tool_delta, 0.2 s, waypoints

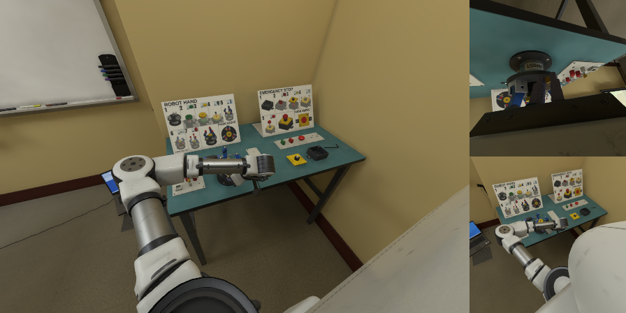R -16 522 465, -50 74 44, -66 0 -75, 11. Base. Head -26 41. Camera 1452, 0 65 76, 100 0 0

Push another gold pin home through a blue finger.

R496502501499499499489 B500500500 E501500
